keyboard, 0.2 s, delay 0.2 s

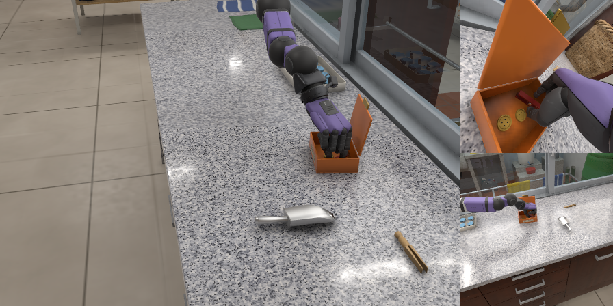R 232 619 989, 1 99 -15, 52 -13 -84, 6, tips 16 29 122, 16 69 123, 7 32 74, -8 28 69, -17 31 61. Base. Camera 1564, -1 52 85, 100 2 0

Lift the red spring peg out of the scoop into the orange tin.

> a1 r11 z4 middle -1 2 5 ring 0 0 3 little 0 0 2
